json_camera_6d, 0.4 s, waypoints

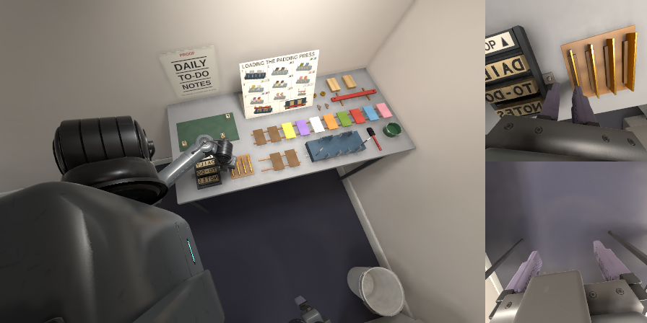R 219 532 634, 0 36 93, 41 85 -33, 94. L -77 34 938, 0 37 93, 98 19 -7, 24. Base. Head 66 69. Camera 1740, 0 -36 -93
{"right": {"position": [0.219, 0.532, 0.634], "rotation": [0.913, -0.380, 0.148, 0.408, 0.851, -0.331], "gripper": 0.094}, "left": {"position": [-0.077, 0.034, 0.938], "rotation": [0.203, -0.909, 0.363, 0.979, 0.189, -0.075], "gripper": 0.024}, "base": [0.000, 0.000, 0.000], "head": [1.150, 1.199]}

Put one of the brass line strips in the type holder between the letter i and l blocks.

{"right": {"position": [0.219, 0.532, 0.633], "rotation": [0.913, -0.380, 0.149, 0.408, 0.851, -0.331], "gripper": 0.094}, "left": {"position": [-0.057, 0.020, 0.945], "rotation": [-0.211, -0.909, 0.358, 0.977, -0.197, 0.076], "gripper": 0.024}, "base": [0.000, 0.000, 0.000], "head": [1.150, 1.199]}
